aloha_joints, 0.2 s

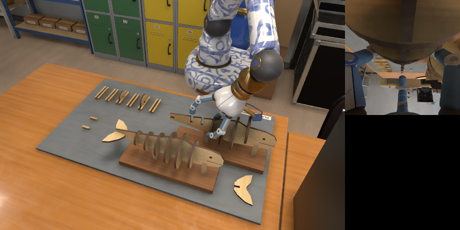R joints -43 36 -8 85 -22 73 62, 498 195 133, 9 -48 -87, 95 -24 23, 82, tips 0 -47 147, 38 27 147, -48 27 147. Torso joints 407. Base. Camera 1045 424 686, -62 -41 -67, -55 84 -1
[-0.749, 0.628, -0.148, 1.491, -0.386, 1.275, 1.078, 0.58, 0.000, -0.047, 0.147, 0.038, 0.027, 0.147, -0.048, 0.027, 0.147, 0.407, 0.000, 0.000, 0.000]

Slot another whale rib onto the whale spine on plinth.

[-0.749, 0.628, -0.148, 1.490, -0.386, 1.275, 1.077, 0.47, 0.000, -0.043, 0.146, 0.033, 0.019, 0.147, -0.048, 0.028, 0.147, 0.407, 0.000, 0.000, 0.000]
